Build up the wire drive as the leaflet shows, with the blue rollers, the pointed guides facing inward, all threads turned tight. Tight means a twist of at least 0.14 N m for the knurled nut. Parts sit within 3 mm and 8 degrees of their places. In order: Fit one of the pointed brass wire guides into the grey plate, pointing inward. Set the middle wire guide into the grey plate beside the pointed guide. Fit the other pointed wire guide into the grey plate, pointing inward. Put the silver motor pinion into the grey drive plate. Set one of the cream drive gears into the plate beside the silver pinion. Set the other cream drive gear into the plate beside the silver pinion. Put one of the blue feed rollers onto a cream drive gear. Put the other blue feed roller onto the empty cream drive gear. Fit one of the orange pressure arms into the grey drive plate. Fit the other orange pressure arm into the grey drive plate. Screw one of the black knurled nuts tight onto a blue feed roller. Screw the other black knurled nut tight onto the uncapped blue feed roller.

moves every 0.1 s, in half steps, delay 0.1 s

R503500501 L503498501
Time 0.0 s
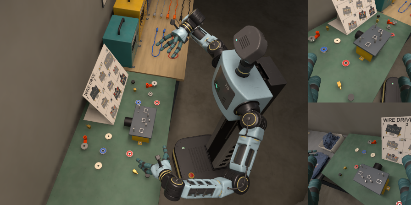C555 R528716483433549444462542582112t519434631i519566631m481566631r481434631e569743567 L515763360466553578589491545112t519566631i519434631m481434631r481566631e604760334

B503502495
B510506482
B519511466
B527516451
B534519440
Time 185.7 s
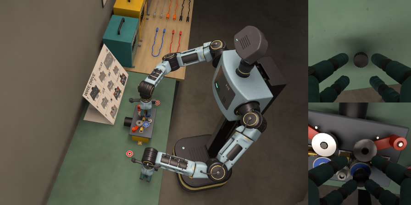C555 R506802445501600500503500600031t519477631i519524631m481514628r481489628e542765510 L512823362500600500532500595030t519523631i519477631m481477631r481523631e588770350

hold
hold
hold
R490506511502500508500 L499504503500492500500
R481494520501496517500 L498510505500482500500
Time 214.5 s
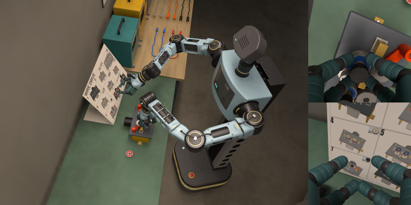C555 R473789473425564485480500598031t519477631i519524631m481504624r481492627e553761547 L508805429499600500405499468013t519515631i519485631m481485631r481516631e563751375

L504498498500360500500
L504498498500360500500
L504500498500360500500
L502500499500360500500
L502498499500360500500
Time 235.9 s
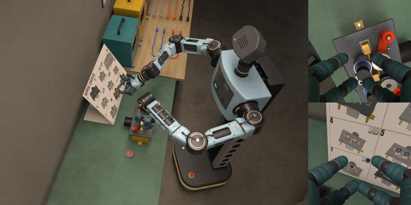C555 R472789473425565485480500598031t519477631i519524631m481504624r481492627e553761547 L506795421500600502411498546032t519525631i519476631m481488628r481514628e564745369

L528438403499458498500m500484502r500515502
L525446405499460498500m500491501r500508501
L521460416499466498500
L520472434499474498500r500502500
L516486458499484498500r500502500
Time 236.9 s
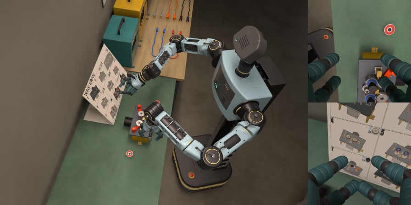C555 R473789473425564485480500598031t519477631i519524631m481504624r481492627e553761547 L514781398499600502401499513055t519536631i519465631m481464631r481536631e574740351

Rt500486500i500513500m500516506r500486504
Rr500485504
Rm500516505r500485504
Rm500516503r500486502
Rm500514502r500487501
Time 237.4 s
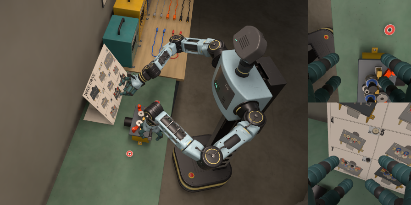C555 R473789473425564485480500598054t519464631i519534631m481517630r481481631e553761547 L514781398500600502401499513055t519536631i519465631m481464631r481536631e574740351

Rm500514501r500488500
Ri500501500m500511500r500490500
hold
hold
Rm500502500
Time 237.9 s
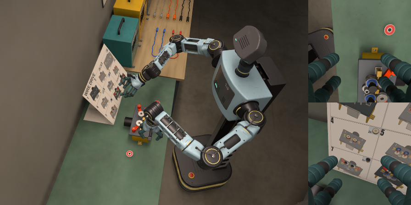C555 R473789473425564485480500598057t519463631i519536631m481535631r481465632e553761547 L514781398500600502401499513055t519536631i519465631m481464631r481536631e574740351

hold
hold
hold
hold
hold
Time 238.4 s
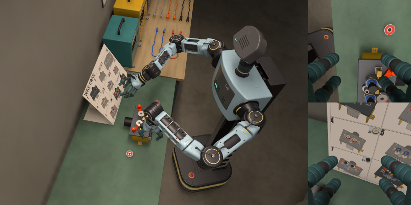C555 R473789473425564485480500598057t519463631i519537631m481536631r481464632e553761547 L514781398500600502401499513055t519536631i519465631m481464631r481536631e574740351

R504498498
hold
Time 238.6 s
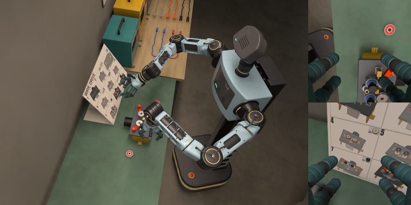C555 R473789473425564485480500598057t519463631i519537631m481536631r481464632e553761547 L514781398500600502401499513055t519536631i519465631m481464631r481536631e574740351

hold
hold
hold
hold
hold
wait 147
done
